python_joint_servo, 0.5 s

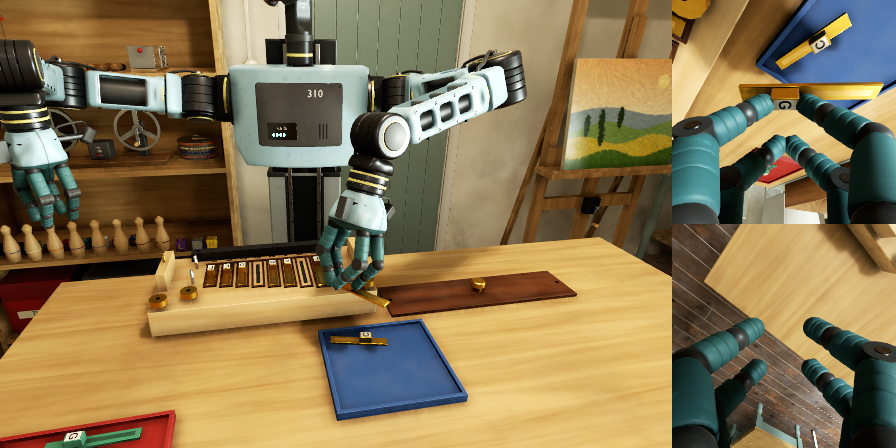R joints 111 72 -99 98 98 -99 -25, 460 -382 192, 0 0 -100, 62 78 0, 27, tips 19 -22 131, 19 22 131, -19 22 131, -19 -22 131. L joints 107 35 -112 97 -85 56 108, 548 77 117, 28 -25 -93, 68 74 1, 15, tips 19 16 130, 19 -15 130, -19 -4 131, -19 7 131. Torso joints 636. Base. Camera 1083 46 442, -92 4 -40, 4 100 1
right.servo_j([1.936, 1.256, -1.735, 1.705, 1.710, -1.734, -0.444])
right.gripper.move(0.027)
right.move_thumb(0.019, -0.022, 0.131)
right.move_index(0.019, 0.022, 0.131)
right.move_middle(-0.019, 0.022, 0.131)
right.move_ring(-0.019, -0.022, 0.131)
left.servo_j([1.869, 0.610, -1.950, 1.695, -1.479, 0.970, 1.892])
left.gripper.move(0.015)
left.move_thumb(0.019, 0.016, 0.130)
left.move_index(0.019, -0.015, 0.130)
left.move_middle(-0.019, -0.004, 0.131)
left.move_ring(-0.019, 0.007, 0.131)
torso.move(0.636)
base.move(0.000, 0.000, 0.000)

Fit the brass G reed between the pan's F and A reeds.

right.servo_j([1.935, 1.256, -1.735, 1.706, 1.709, -1.731, -0.444])
right.move_ring(-0.019, -0.022, 0.132)
left.servo_j([1.863, 0.622, -1.887, 2.018, -1.442, 0.954, 1.650])
left.gripper.move(0.000)
left.move_thumb(0.019, 0.006, 0.127)
left.move_index(0.019, 0.002, 0.123)
left.move_middle(-0.019, 0.014, 0.120)
left.move_ring(-0.019, -0.012, 0.121)
